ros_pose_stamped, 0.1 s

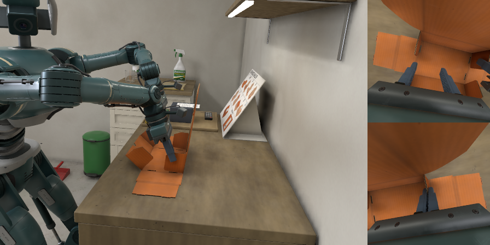R 551 -114 58, 39 1 -92, 3 -100 0, 2. L 502 57 103, 30 0 -95, -1 -100 0, 58. Base. Camera 640 -1056 449, -6 96 -28, 100 8 5
right_pose: {position: {x: 0.5508, y: -0.1139, z: 0.0579}, orientation: {x: -0.980, y: -0.012, z: -0.200, w: 0.003}}
right_gripper: {position: 0.0020}
left_pose: {position: {x: 0.5020, y: 0.0565, z: 0.1028}, orientation: {x: -0.988, y: 0.005, z: -0.154, w: 0.001}}
left_gripper: {position: 0.0582}
base: {forward: 0.0000, left: 0.0000, turn_left: 0.000}

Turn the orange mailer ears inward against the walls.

right_pose: {position: {x: 0.5495, y: -0.1127, z: 0.0482}, orientation: {x: -0.982, y: -0.017, z: -0.188, w: 0.004}}
right_gripper: {position: 0.0001}
left_pose: {position: {x: 0.4973, y: 0.0856, z: 0.1040}, orientation: {x: -0.972, y: 0.001, z: -0.235, w: 0.003}}
left_gripper: {position: 0.0259}
base: {forward: 0.0000, left: 0.0001, turn_left: 0.000}
